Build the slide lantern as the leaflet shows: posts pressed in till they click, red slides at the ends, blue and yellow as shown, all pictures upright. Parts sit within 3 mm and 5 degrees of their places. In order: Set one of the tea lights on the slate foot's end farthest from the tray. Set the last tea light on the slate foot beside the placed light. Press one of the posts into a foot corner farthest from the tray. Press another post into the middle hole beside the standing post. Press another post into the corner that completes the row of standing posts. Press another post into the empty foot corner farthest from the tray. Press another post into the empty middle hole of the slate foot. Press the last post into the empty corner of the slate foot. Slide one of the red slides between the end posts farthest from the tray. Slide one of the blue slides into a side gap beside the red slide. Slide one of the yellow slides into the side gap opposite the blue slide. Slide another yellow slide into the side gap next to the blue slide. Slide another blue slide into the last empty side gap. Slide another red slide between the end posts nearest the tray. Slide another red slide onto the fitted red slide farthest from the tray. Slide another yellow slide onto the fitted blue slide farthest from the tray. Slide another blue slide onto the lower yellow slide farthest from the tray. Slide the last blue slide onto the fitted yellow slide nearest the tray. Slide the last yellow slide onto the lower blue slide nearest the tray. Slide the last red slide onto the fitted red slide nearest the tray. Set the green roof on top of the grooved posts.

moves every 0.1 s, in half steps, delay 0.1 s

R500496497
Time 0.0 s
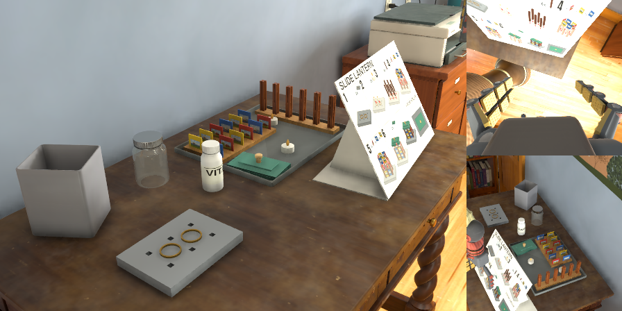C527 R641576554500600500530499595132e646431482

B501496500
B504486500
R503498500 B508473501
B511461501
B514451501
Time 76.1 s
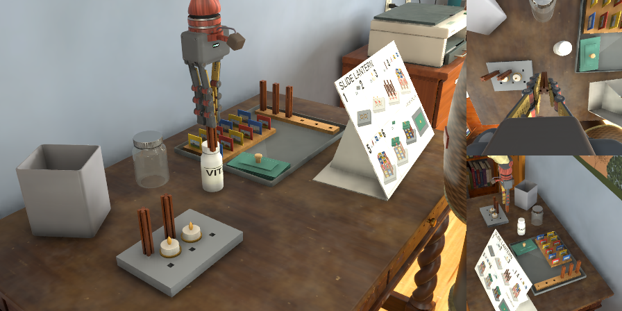C527 R483597489501600500564499577015e563460482

R458540420500498500500
R464562433
R478584456
R489592478
R498584494
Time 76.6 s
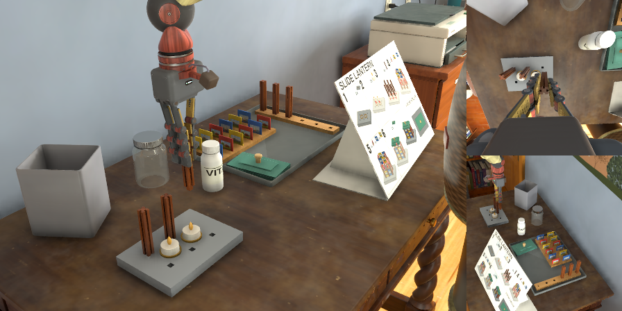C527 R471611468501600501563498578015e553475471

R503566500
R505542503
R505524503
hold
hold
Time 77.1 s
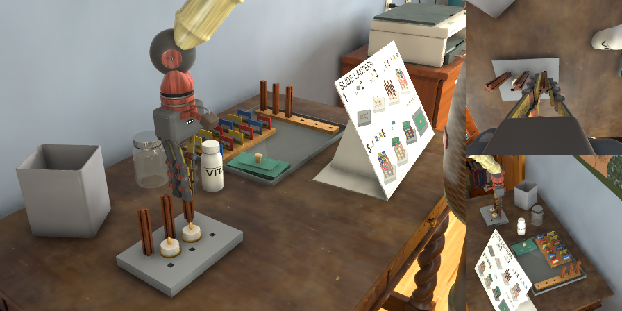C527 R471627467500600500563499578015e549487470

hold
hold
R503498500
hold
hold
hold
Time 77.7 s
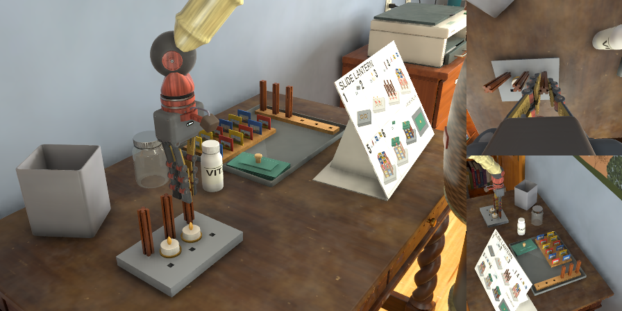C527 R471628467500600500563499578015e549487470

hold
hold
hold
R505496506
hold
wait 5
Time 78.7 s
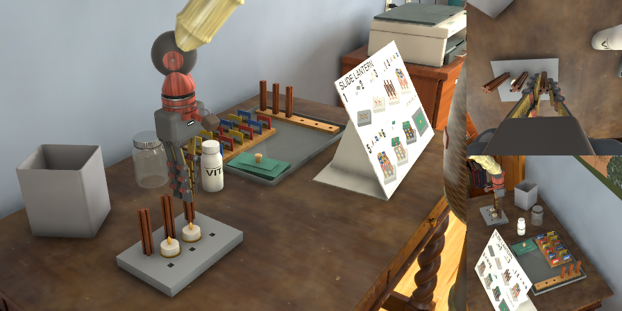C527 R471628468500600500563499578015e549487471

R504500502
R504506502
R504510502
R503508500
R503504500
hold
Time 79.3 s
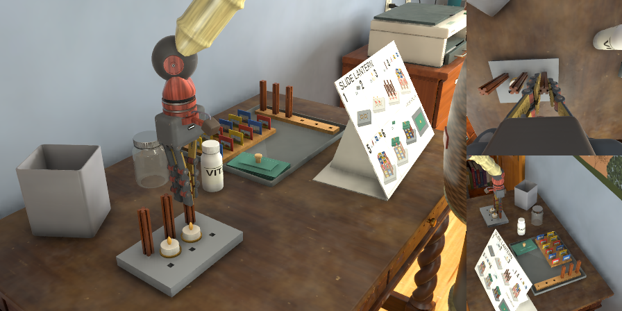C527 R471630468501600500563499578015e548489471

hold
hold
R503500500
R503506500
R503510500
R504514502
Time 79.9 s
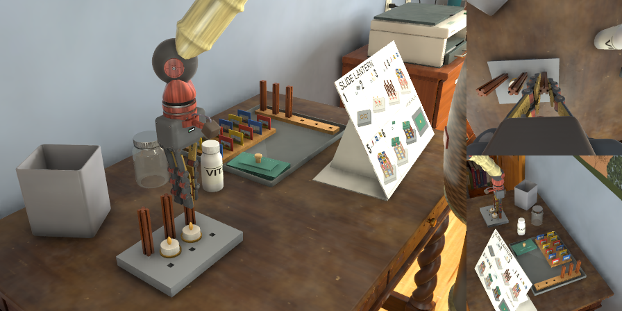C527 R471631468501600500563499578015e548490470

R504520502
R504524502
hold
R503520500
hold
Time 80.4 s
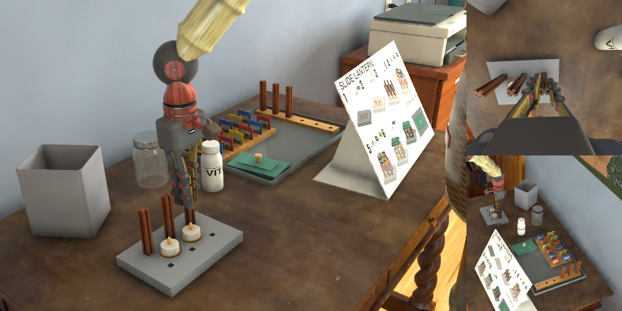C527 R471632468500600501563499578016e548492470

hold
R504506499
R504500499
R504494499
R504490499
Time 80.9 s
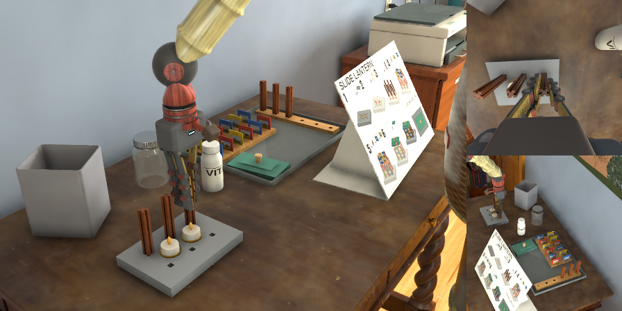C527 R471633468501600501563499578015e548492470

hold
R504488499498500501500
hold
hold
R502492499
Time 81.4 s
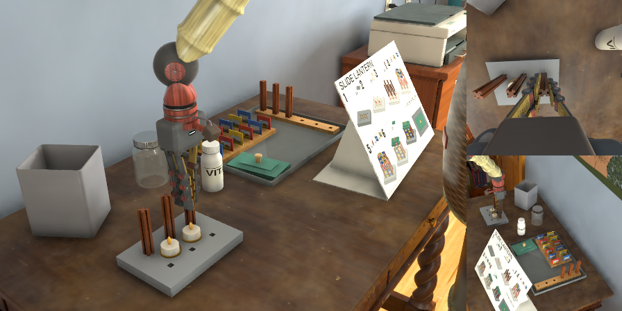C527 R471633468500600500563500578015e548490471

R502494499500500500517
hold
hold
hold
hold
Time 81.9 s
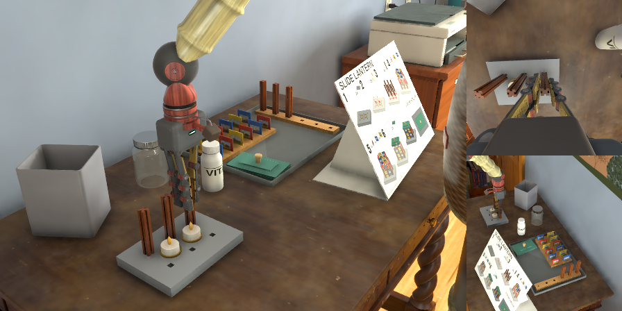C527 R471632468500600501563499578022e548490470

hold
hold
hold
hold
R503480500
R503458500
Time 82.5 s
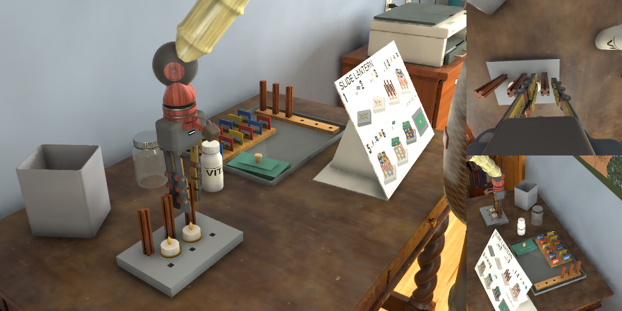C527 R471632468500600500563499578032e548491470

R503426503
R506406508500500500503
R515400527
R527414553
R539446580
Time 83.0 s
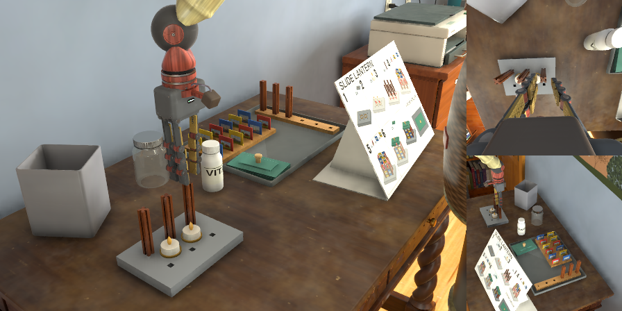C527 R472614470500600501563500578032e553476472

R545476596
R550494602
R550496602
R550496602500500500500
R550496602
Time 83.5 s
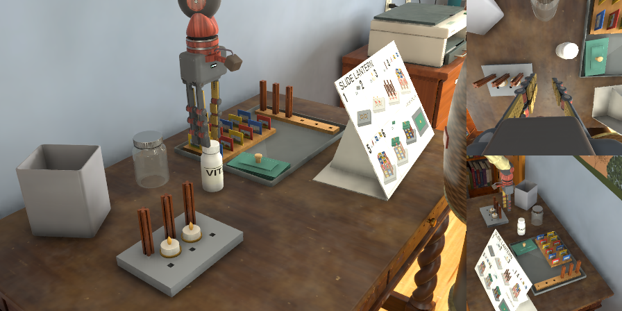C527 R483607494500600500563500578035e560466485

R551496601
R551496601
R549496600
R550498602
R550498602
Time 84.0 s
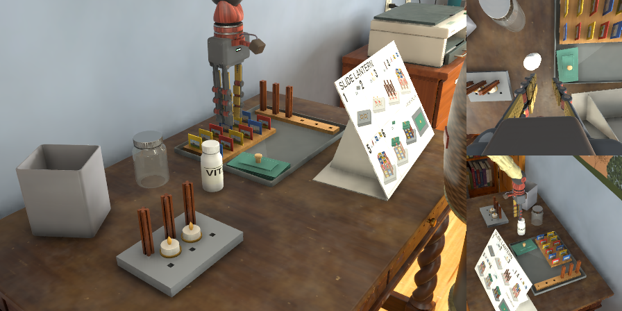C527 R496607521499600500563501578035e567462500

R550496602
R549494600
R549496600
R549496600
R549498600
